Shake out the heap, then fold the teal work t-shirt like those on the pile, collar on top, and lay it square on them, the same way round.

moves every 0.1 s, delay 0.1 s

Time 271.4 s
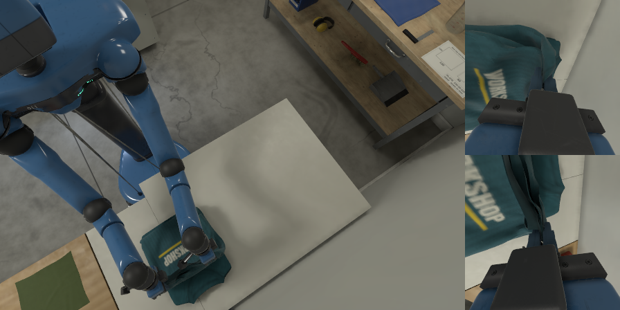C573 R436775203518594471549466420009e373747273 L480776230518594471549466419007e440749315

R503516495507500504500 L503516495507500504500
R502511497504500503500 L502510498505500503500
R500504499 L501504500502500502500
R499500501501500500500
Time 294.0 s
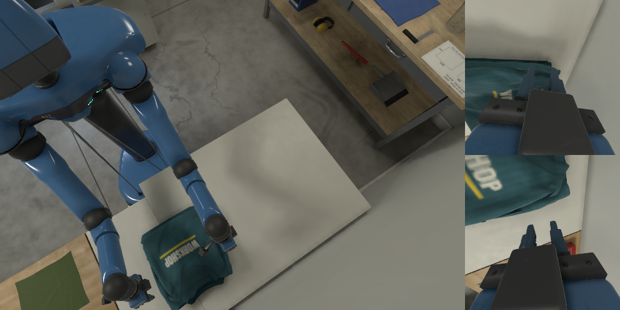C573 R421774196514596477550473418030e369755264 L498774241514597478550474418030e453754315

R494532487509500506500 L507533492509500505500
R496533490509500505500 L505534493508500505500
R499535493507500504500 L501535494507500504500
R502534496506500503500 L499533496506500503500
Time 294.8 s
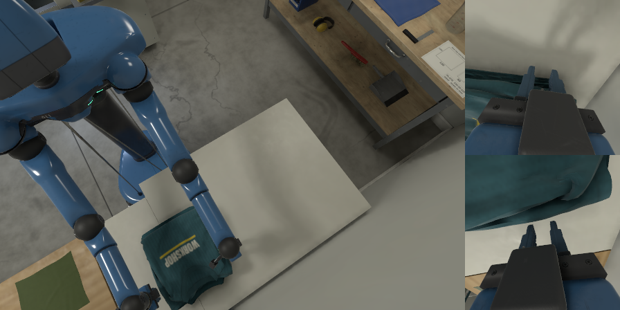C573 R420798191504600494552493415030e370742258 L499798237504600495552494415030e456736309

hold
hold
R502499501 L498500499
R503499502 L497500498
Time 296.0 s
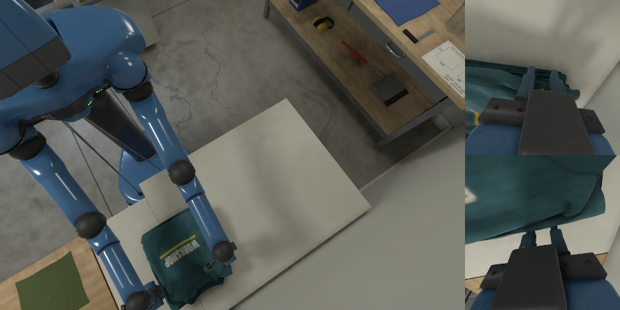C573 R426797194504600494552493415030e373739260 L494796233504600495552493415030e453735307

R506497504 L494499496
R506499505 L494499496
R507500505 L493499496
R507500504 L492499496
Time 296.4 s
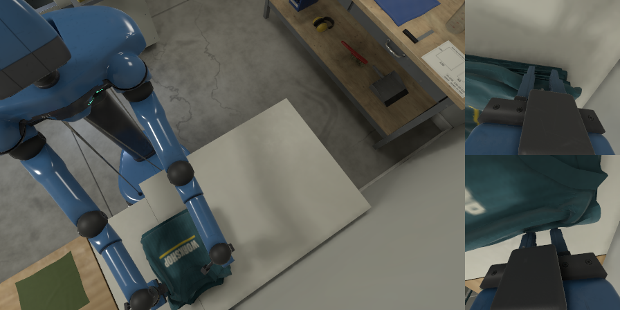C573 R428796196504600494552493415030e374738261 L492796232504600495552493415030e452733306

R507499504 L492500496
R506499504 L493500496
R505500504 L495500497
R504500503 L496501498
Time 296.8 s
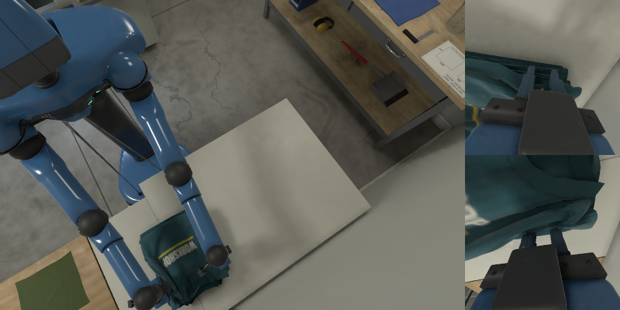C573 R431796198504600494552493415030e376736261 L489796231504600495552493415030e451733305

hold
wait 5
R500500500
hold
hold
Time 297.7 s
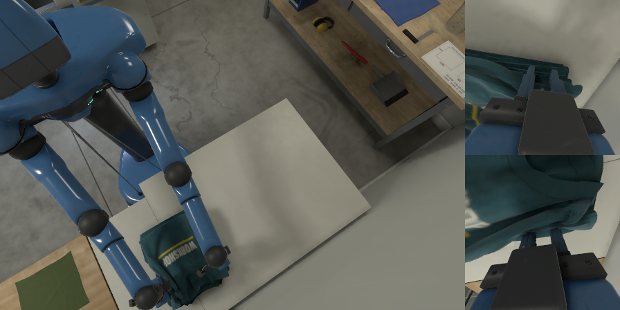C573 R432796198504600494552493415030e377735262 L488796230504600495552493415030e450732305

R497499498 L503501502
R492499495 L508501505
R489499494 L511501507
R489498493 L512500507
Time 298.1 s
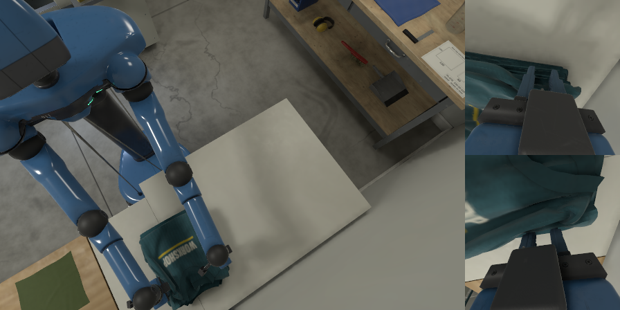C573 R429796196504600494552493415030e375738261 L491796232504600495552494415030e452734306

R489497494 L512498507
R488497494 L511498508
R488498494 L510497508
R488497494 L510496507
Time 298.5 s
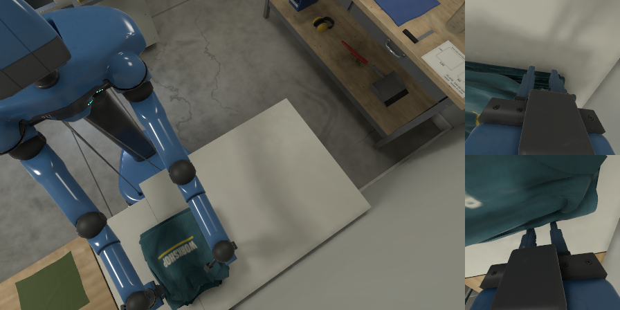C573 R425795194504600494552493415030e373740260 L495796235504600495552494415030e453736307

R492498496 L507497505
L503498502
R499499500
hold
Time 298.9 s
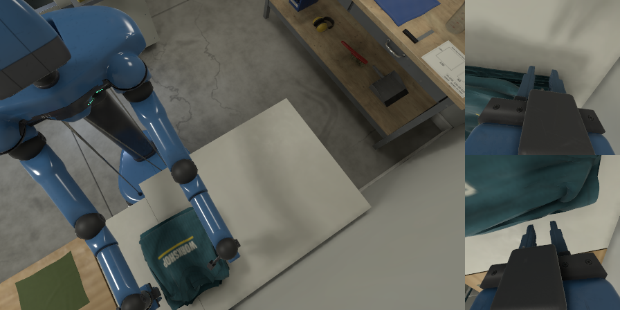C573 R422794192504600494552493415030e371741259 L498795236504600495552493415030e455737308

R499500500500500500540 L500500501500500500540
R499495499499500500540 L501494501499500500540
R497487499498500499540 L502486503498500499540
R496477500496500497540 L503477506496500497540
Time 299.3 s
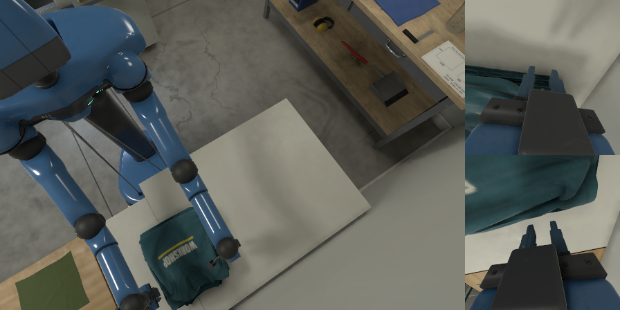C573 R421792192504600492552491415034e371743260 L499792237504600493552492415041e455740309

R495468501494500496540 L502468509494500496540
R497464506492500495540 L499463510492500495538
R502463512490500494532 L495462510490500494500
R506465517489500494500 L492465510489500494500
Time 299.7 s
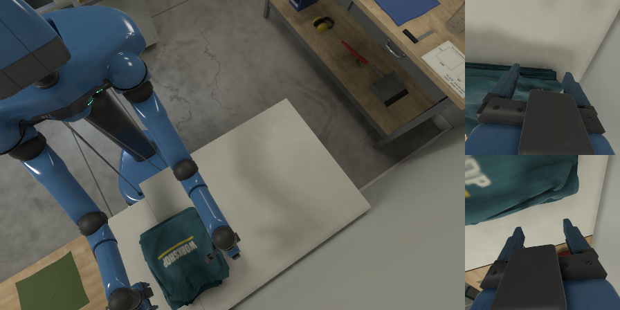C573 R420779194511598482551479416084e369750262 L499779240511598483551480416092e454749313

R509467520489500494500 L491467511489500493500
R512470523489500493500 L490469511489500493500
R513472524488500493500 L489472511489500493500
R515475526488500493500 L488475511488500493500
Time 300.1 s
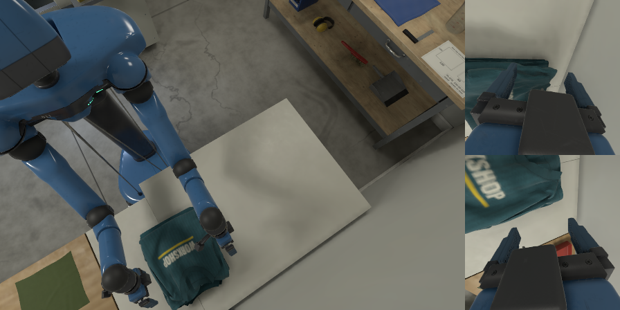C573 R425763204522590463547457423094e371761271 L494763246523590464547457423094e450762318

R517477528489500493500 L488477512489500493500
R516482525491500494500 L490482510491500495500
R512488519493500496500 L492488508493500496500
R507493512496500498500 L495493504
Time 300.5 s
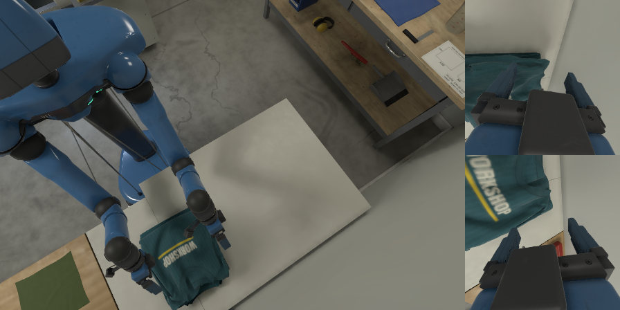C573 R432754215530581450542442430094e374766279 L489755250530582451542442430094e447769322

L498498501499500499500
R501500500
hold
L500499500
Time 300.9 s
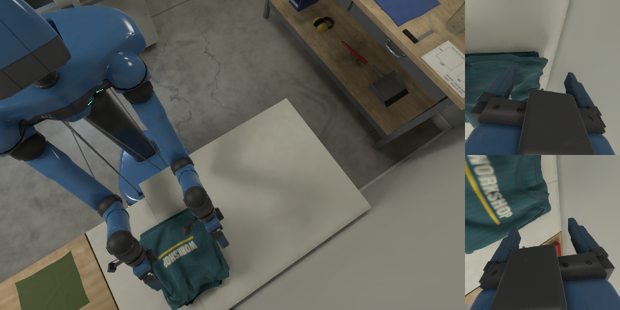C573 R432754216530581450542441431094e375766280 L489754250531581450542441431094e446770322

B497500500
B488500500
B476500500
B464500500
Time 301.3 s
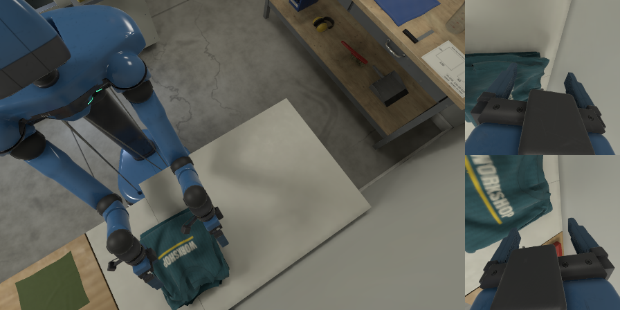C573 R430755219530581450542442431094e372766284 L487755254530581451542442430094e443769327

B454500500
B446500499
B441500499
B438500500
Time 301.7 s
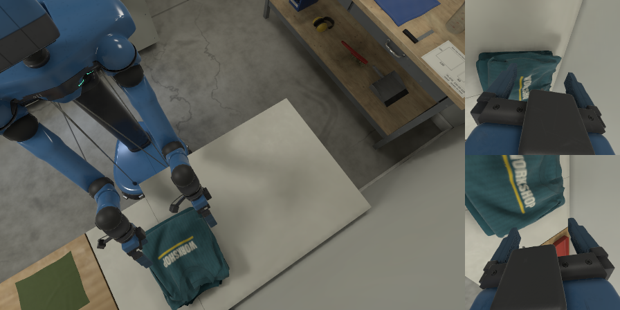C573 R419754237530581450542441431094e363766298 L476754271531581450542441431094e435769340

B438500500
B440500500
B444500500
B450500500
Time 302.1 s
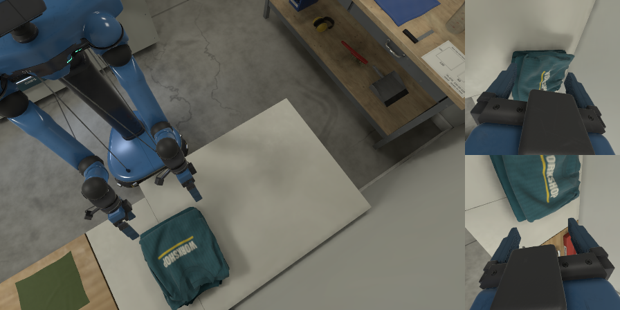C573 R405754261530581449542441431094e349766321 L461754295531581450542441431094e421769364

B458500499
R501502498 B469500499
B481500500
B492500500
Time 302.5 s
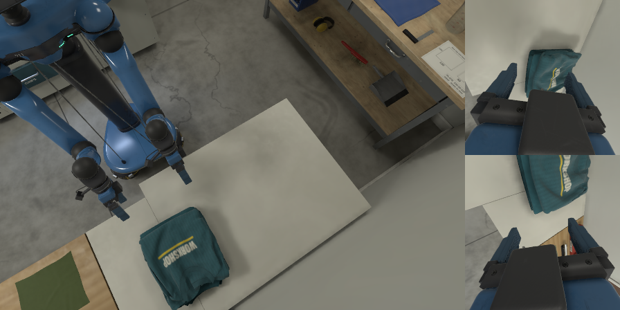C573 R395753275531581449542441431094e339766338 L452753310531581450542441431094e411769380

hold
hold
hold
hold
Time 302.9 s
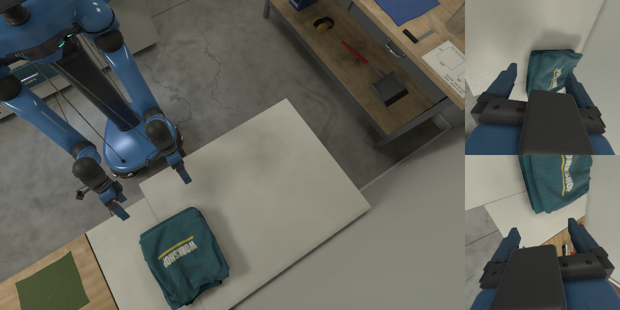C573 R396754275530581450542441431094e338767339 L452754309530581450542442430094e410769381

hold
hold
hold
hold
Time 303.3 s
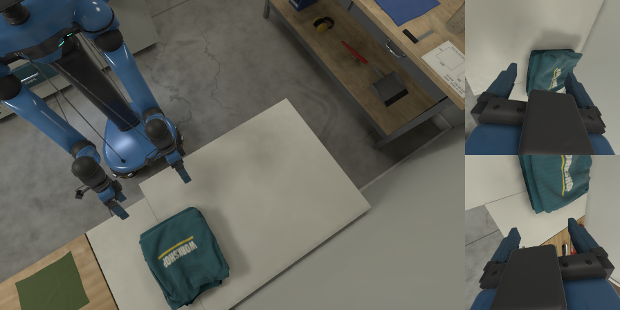C573 R395754275530581449542441431094e338766339 L452754310531581450542441431094e409769382

hold
hold
hold
hold
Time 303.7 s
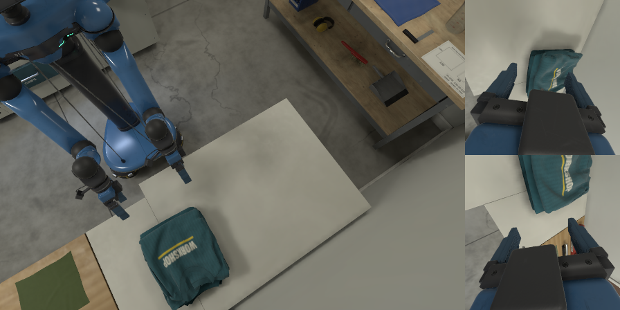C573 R395754275530581449542441431094e338766339 L452754310531581450542441431094e410769381

hold
hold
hold
hold
hold
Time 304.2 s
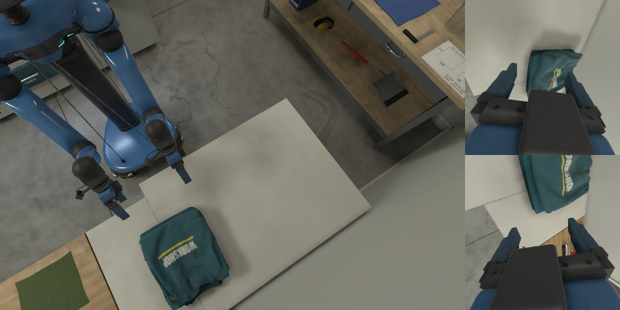C573 R395754275530581449542441431094e338766339 L452754310531581450542441431094e410769381

hold
hold
hold
hold
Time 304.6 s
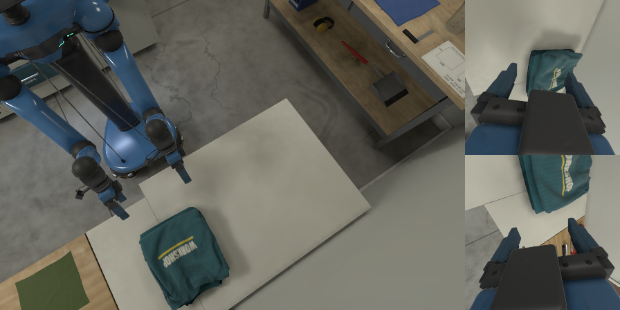C573 R395754275530581449542441431094e338766339 L452754310531581450542441431094e410769381

done
